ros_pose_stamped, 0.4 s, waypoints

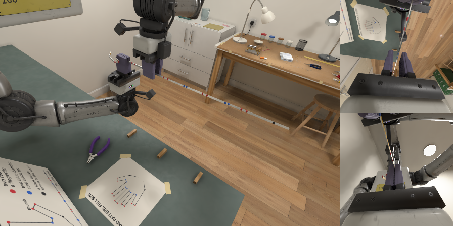R 340 89 367, 0 0 100, 0 100 0, 0. L 455 89 370, 0 0 -100, 1 100 0, 18. Camera 760 -288 632, -40 65 -65, 81 58 9
right_pose: {position: {x: 0.3397, y: 0.0893, z: 0.3665}, orientation: {x: -0.001, y: -0.001, z: 0.001, w: 1.000}}
right_gripper: {position: 0.0004}
left_pose: {position: {x: 0.4548, y: 0.0889, z: 0.3700}, orientation: {x: -0.003, y: -1.000, z: -0.001, w: 0.002}}
left_gripper: {position: 0.0176}

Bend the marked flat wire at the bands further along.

right_pose: {position: {x: 0.3404, y: 0.0897, z: 0.3668}, orientation: {x: 0.000, y: -0.003, z: -0.003, w: 1.000}}
right_gripper: {position: 0.0000}
left_pose: {position: {x: 0.4538, y: 0.0895, z: 0.3709}, orientation: {x: 0.001, y: -1.000, z: 0.003, w: -0.001}}
left_gripper: {position: 0.0000}
